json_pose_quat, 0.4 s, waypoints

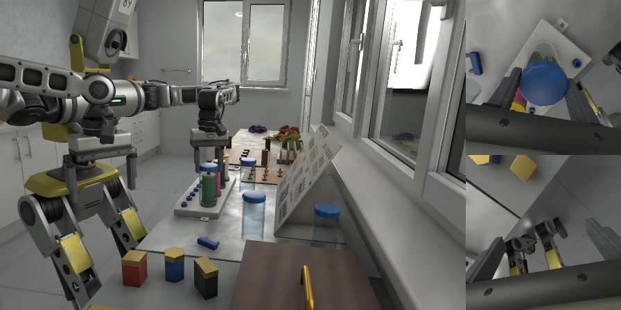R 360 -239 181, 0 0 -100, -30 -95 0, 110. L 380 131 143, 0 0 -100, -72 -69 0, 59. Base. Camera 895 -660 420, -46 85 -24, 87 49 3
{"right": {"position": [0.360, -0.239, 0.181], "rotation": [0.001, -0.989, 0.150, 0.001], "gripper": 0.110}, "left": {"position": [0.380, 0.131, 0.143], "rotation": [0.000, -0.919, 0.394, -0.001], "gripper": 0.059}, "base": [0.000, 0.000, 0.000]}

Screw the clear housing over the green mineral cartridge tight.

{"right": {"position": [0.361, -0.240, 0.181]}, "left": {"position": [0.381, 0.130, 0.143], "rotation": [0.004, -0.659, 0.752, -0.001], "gripper": 0.049}}
